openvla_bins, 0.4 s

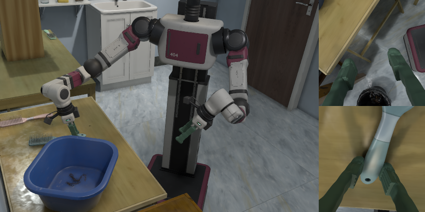R -360 120 1406, 16 82 55, -28 -49 82, 26. L 87 108 1252, -61 62 49, 24 -45 86, 50. Camera 850, 6 -87 -50

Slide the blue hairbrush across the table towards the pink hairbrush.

90 125 143 128 116 121 0 128 128 128 128 128 128 128
